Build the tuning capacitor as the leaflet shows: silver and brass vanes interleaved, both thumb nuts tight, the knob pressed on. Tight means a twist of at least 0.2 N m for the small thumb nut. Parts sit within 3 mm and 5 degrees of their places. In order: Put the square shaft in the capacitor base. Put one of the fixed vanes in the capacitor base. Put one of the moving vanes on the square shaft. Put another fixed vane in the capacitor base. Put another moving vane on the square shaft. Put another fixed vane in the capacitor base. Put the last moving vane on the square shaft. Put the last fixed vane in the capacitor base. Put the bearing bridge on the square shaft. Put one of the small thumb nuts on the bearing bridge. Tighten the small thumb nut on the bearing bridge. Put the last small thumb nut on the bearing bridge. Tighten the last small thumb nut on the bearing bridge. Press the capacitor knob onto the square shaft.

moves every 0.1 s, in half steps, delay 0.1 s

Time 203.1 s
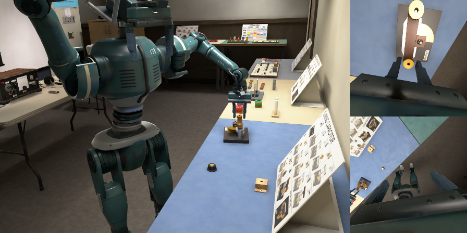C519 R482533463500600500424500435110e408489466 L574637620500600500400500496038e523544659

L500500500499428502500
L500498500500472500500
L500500500
L500500500500504500500
L500500500500538500500
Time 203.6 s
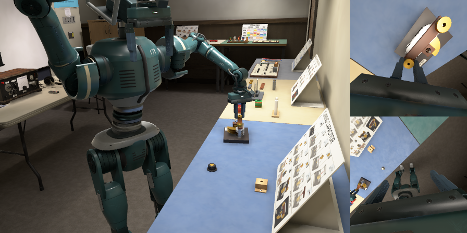C519 R482533463500600500424500435110e408490466 L574637620500600499403500475025e523545660

L500500500501582498500e504496498
L500500500501606498500
L500500500501610498500e504494498
L500500500500612497500
L500500500500610497500e500494500
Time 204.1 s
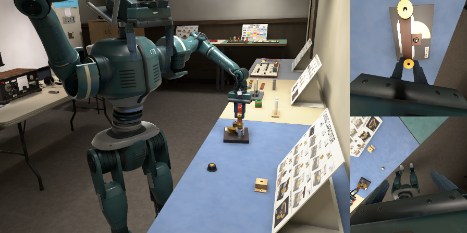C519 R482533462500600500424500435110e408490466 L575637620499600500429499571025e524543659

L498502499500610497500
L498502499498610496500e501496498
L498502499498610496500
L497502500500610497500e497498500
L497502500500610497500
